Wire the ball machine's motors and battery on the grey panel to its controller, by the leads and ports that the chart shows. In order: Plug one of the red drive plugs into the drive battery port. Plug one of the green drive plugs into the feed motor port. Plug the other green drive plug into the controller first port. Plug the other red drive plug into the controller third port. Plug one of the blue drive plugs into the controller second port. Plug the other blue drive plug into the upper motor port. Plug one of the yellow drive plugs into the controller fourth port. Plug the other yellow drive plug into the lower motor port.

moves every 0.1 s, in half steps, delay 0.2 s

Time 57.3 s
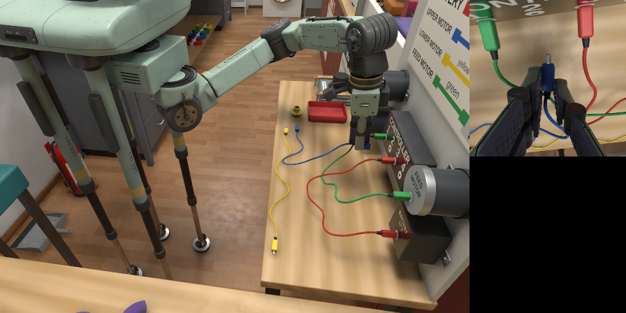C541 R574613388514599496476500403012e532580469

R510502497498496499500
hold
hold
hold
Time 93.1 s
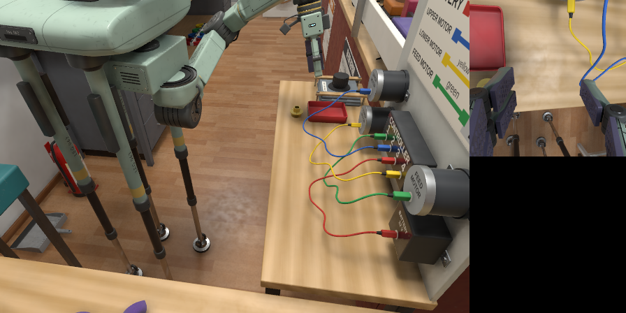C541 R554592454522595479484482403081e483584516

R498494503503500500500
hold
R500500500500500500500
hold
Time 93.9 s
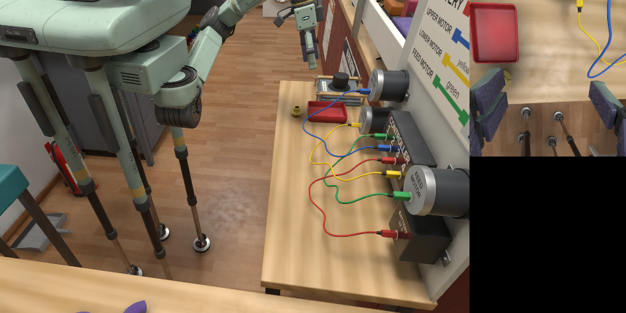C541 R553590456523596482484485402084e482582516

hold
hold
hold
hold
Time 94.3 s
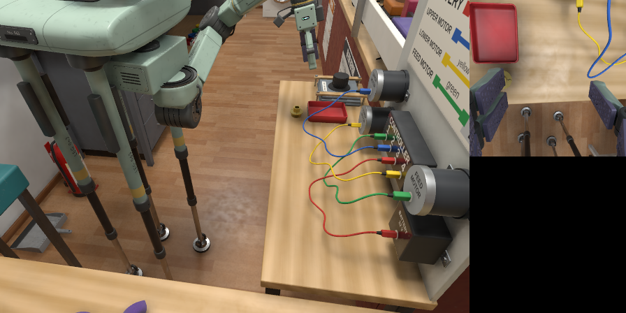C541 R553590456523596482484485402084e482582516

hold
hold
hold
hold
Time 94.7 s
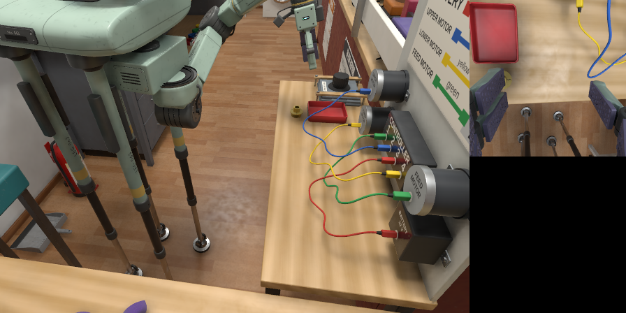C541 R553590456523596482484485402084e482582516

done
